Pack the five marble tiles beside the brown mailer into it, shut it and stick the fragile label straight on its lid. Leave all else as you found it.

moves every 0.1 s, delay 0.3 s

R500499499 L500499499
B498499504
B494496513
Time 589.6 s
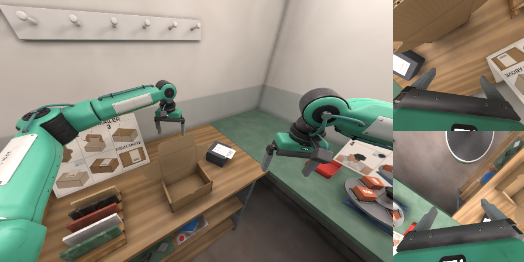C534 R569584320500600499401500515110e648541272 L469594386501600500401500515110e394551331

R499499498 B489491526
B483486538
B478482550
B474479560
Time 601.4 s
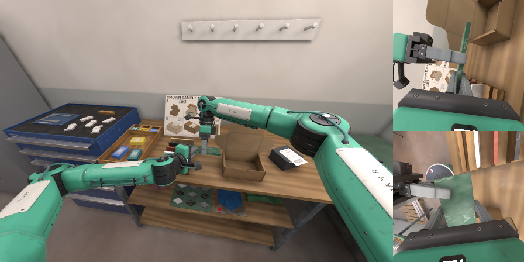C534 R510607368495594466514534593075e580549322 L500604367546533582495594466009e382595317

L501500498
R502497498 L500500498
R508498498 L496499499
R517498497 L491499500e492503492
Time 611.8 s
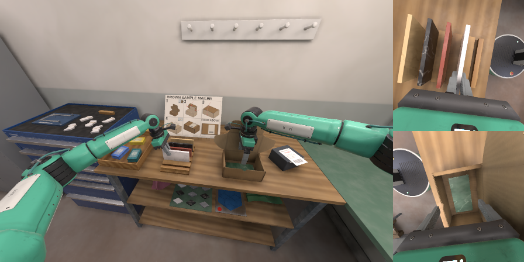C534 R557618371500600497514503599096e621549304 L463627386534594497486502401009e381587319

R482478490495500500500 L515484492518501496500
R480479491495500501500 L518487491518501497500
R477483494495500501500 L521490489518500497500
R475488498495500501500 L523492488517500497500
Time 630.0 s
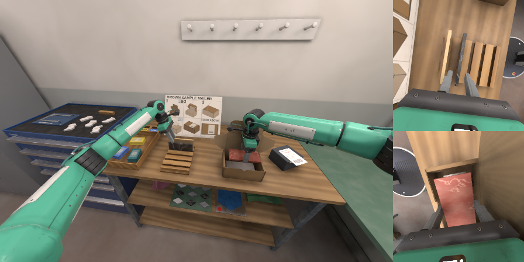C534 R561621373500600500514500599075e622550304 L466620407534594495486500401030e402589330

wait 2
R500515498 L500507498
R500532499 L500516498
R500542499 L500521499
R500539500 L500519499
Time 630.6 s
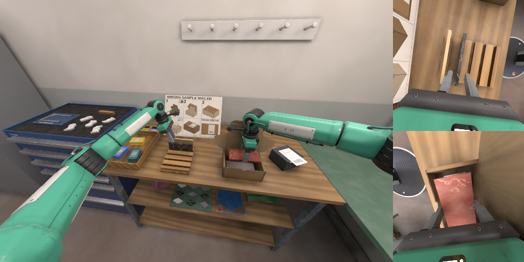C534 R561621373500600500514500599075e622550304 L466620407534594495486500401030e401589330

R500529498 L500517498
R500517498 L500515498
R500507498 L500509499
hold
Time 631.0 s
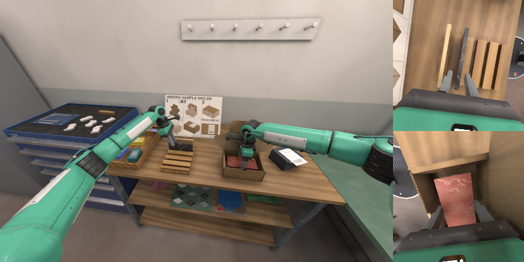C534 R561637373500600500514500599075e621558305 L466628406534594495486499401030e402593329

hold
R501498499500500500510 L500498498500500500470
R501498499500500500509
hold
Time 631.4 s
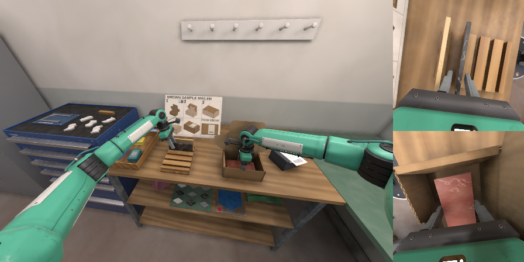C534 R561642373500600500514500599075e621561306 L466633407534594495486500401030e402595328

hold
hold
hold
hold
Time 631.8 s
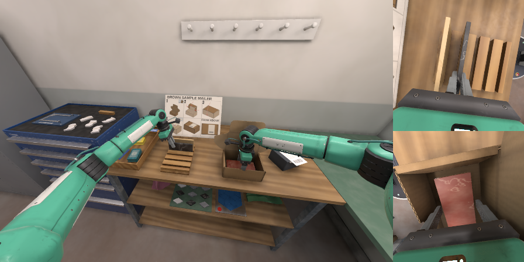C534 R561642373500600500514500599084e621561306 L466633407534594495486500401010e402595328

hold
R500500499
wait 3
R500487499 L501483499502500500500e499491503
R500473499 L502467499504500499500
R500462498 L503461497510500498500
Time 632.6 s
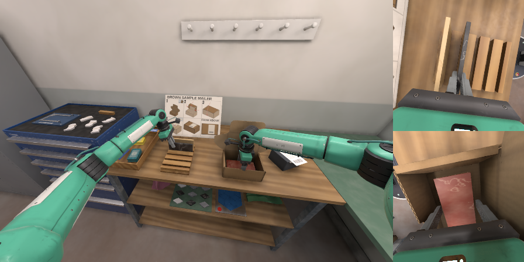C534 R561642373500600500514500599084e621561306 L466633407534594495486500401009e402595328

R500460497 L504467495515500497500
R496460495499500500500e497481501 L507474492517500497500
R490462493497500500505e494481502 L509478491517500497500
R483465490496500501500e490484505 L513483486518501497500
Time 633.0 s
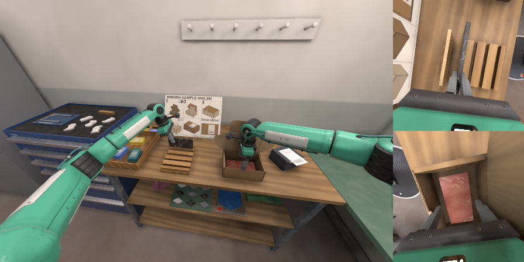C534 R561631373500600500514500599084e622557305 L467621406534594505487510401009e398591328

R479468487495500501504 L516487481518501497500
R477468485494500501500 L520490477518500497500
R475469484494500501500 L521492474517500496500
R473472487494500501500 L521493474517501496500
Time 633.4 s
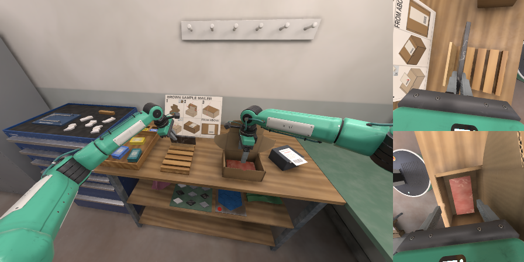C534 R556615370499600496514504599093e621549305 L471613402538588529487536407009e390593323

R469477491493500501500 L521492474518501497500
R465485498493500501500 L522492474518500497500e495509491
R462492503493500501503 L522492473518500497500e497512491
R461497506493500501500 L521492473518501497500e501516491
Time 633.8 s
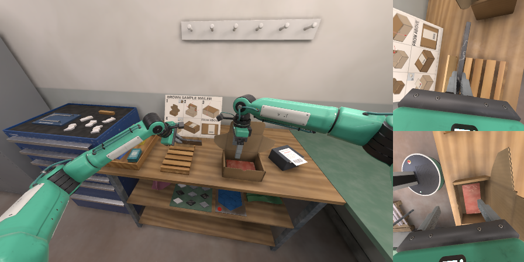C534 R545603365498599487514513598093e615543308 L480610392541576550489559420009e384598317

R461498507493500501500 L522492473518501497500e504519492
R461498506493499501500 L522491473518501497500
R462498506493499501500 L522491472518501497500
R466498505494500501500 L522491472518500497500
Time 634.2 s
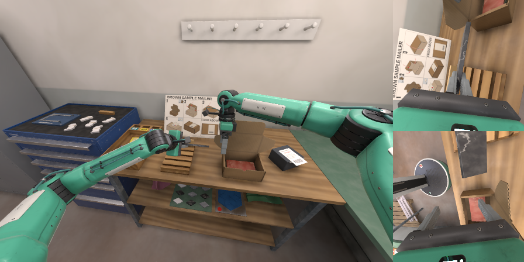C534 R528600367497597477514523596096e601543315 L489608381543559568491578438009e382603312

R472498504496500501500 L521491474517500497500
R485498502498500501500 L514494483511500498500e512521492
R495499500 Le505511495
L501498498
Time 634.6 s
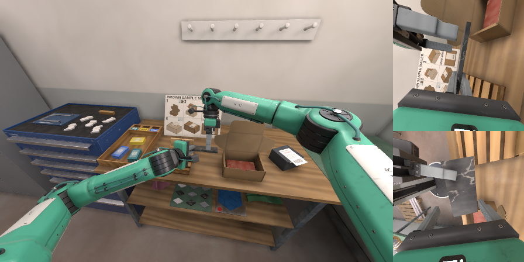C534 R513600370496594467513533593096e583546321 L498605370545538581494592460009e386613309

hold
hold
L501498499
R502498498
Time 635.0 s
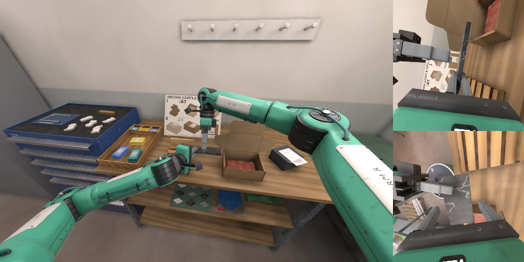C534 R510600371495594466513534593096e578546322 L500604367546532583495594466009e389618307

hold
hold
R501499499
hold
hold
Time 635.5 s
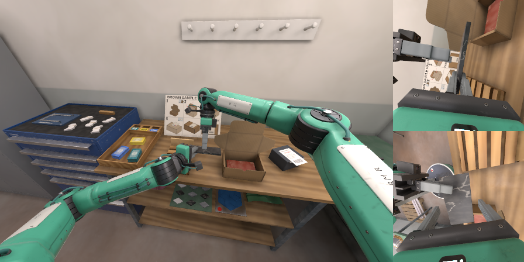C534 R510599371495594466513534593096e578546322 L500604368546532583495594466009e389618307

R501507495500501500500
R501514493500502500500
R500517493
R500515493
R500509495
hold
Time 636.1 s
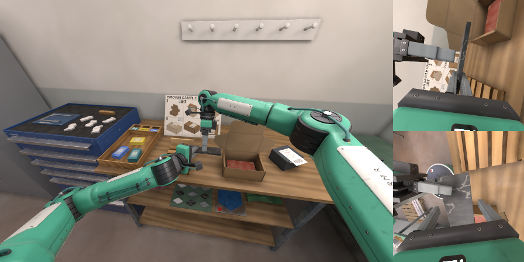C534 R511603370495594466514534593096e580548322 L500604368546532583495594466009e389618307

hold
R501499498500500500460
R501499498500500500460
R501499498500500500460
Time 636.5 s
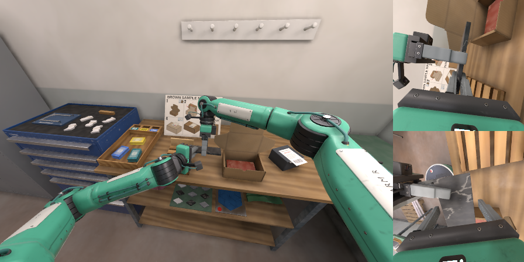C534 R510607368495594466514534593096e581550322 L500604368546532583495594466009e389618307

R501499499500500500490
R501499499500500500490
R501499499500500500490
hold
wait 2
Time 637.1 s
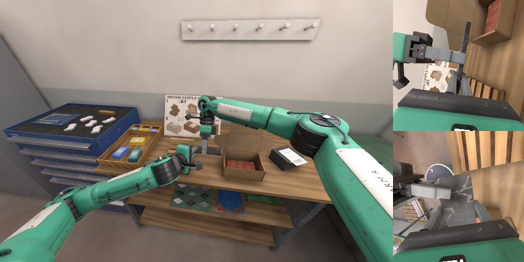C534 R510607368495594466514535593075e581550322 L500604368545533583495594466009e389618307

hold
L501499498500501500521
hold
L500499498
hold
R505497498 L498499499
R512497497 L494499500
R522498496 L488499501
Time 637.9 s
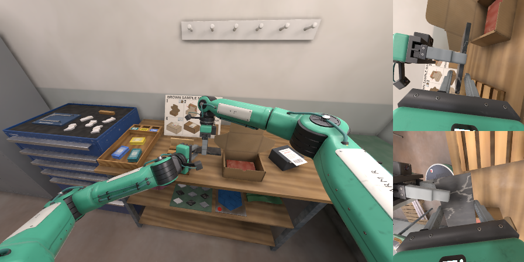C534 R510607368495594466514535593075e581550322 L500604367546533583495594466030e389618307

R532498495 L482499501
R533499495502500500500e528497492 L481501507497500500500
R525500496503500500500e521494493 L484506516489500501500
R519502497505500499500e517496494 L487508524484499503500
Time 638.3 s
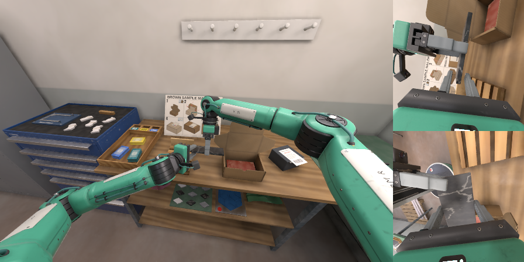C534 R515607367495594466514534593075e585550321 L497604368546533582495594466030e386617306

R520504498506500499500 L487509527482500503500
R524505498507499499500 L488509526481500503500
R526504497508499499500 L488508524482500503500e502480515
R525504498508500499500 L488508524482500503500e505481516
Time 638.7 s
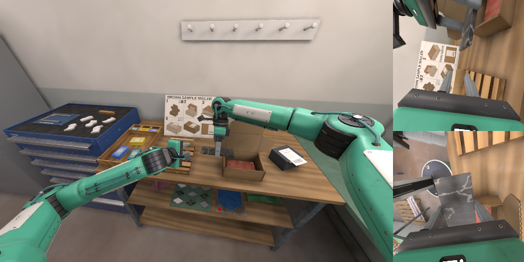C534 R526608366495595470515530594075e596548318 L490606375545544578494588454030e380610306

R525504499507500499500 L487508524482500503500
R524505500507500499500 L487508524482500503500
R524506502506500499500 L487508524482500503500
R524507504505500499500 L487507524482500503500
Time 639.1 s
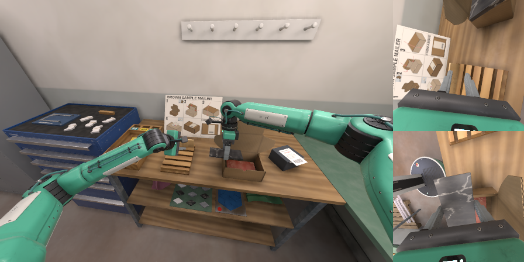C534 R536611366497598481514519597075e606547313 L484610386543565563491573432030e380602312

R523508506505500499500 L487506523482500503500
R522508507505500499500 L488506523482499503500
R522508508504500499500 L488506524482499503500
R521508508504500500500 L487506524482500503500
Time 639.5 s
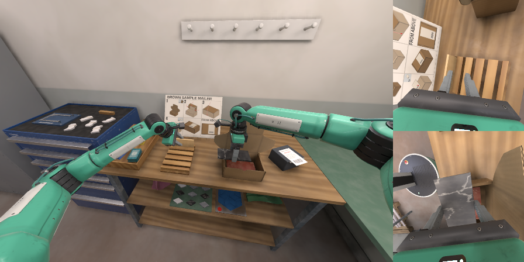C534 R546614367498599490514510598075e614548309 L478614397540581543488551415030e386597318

R520507507504500500500 L486506523482500503500
R517506506503500499500 L487506523482500503500
R513504504502500499500 L487505523483499503500
R509502502502500500500e502501499 L490503517487499502500
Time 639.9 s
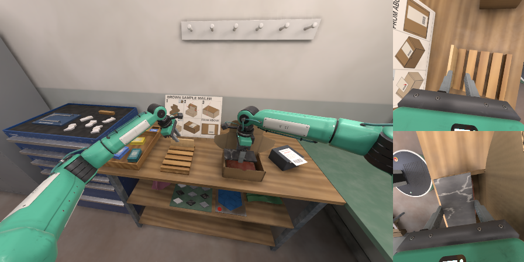C534 R555618371499600496514504599075e619550306 L473617407537591519487526404030e396592326

R505500500e500499500 L495501507494500501500
L498499500499500501500
hold
hold
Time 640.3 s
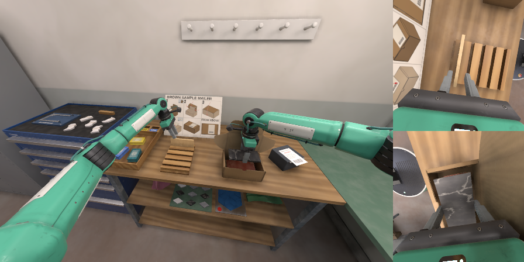C534 R561621373500600500514500599075e622551304 L468620416535594496487501401030e410585334

hold
hold
R499498499
hold
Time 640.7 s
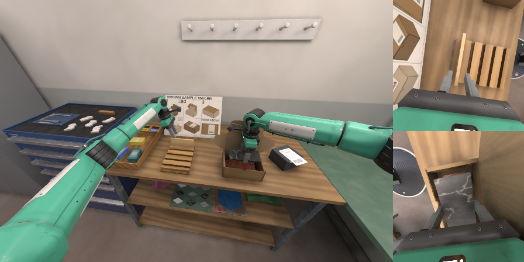C534 R561621373500600500514500599075e622550304 L467620417534594495486500401030e411585335

R499498499
L500499499
hold
R500500499 L500500499
R500513499 L500508498
